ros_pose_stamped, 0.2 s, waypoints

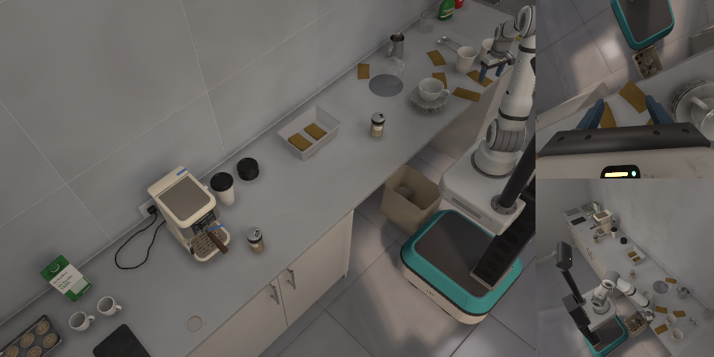R 315 -347 142, 0 0 -100, 37 93 0, 74. Base. Camera -269 1291 1534, 50 -34 -80, -66 -74 -11
pose: {position: {x: 0.3147, y: -0.3470, z: 0.1416}, orientation: {x: -0.189, y: -0.982, z: -0.002, w: 0.001}}
gripper: {position: 0.0743}
base: {forward: 0.0000, left: 0.0000, turn_left: 0.000}

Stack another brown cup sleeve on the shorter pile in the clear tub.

pose: {position: {x: 0.3462, y: -0.3421, z: 0.1064}, orientation: {x: -0.016, y: -1.000, z: -0.001, w: 0.001}}
base: {forward: 0.0002, left: 0.0000, turn_left: 0.000}
